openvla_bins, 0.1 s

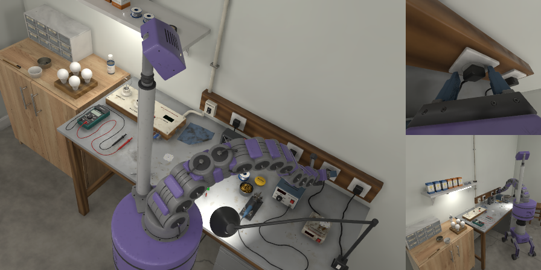R 588 187 1819, 72 3 69, 69 -15 -71, 64. Base. Camera 1474, 13 -69 -71

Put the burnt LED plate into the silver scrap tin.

123 127 123 128 128 128 175 128 128 128
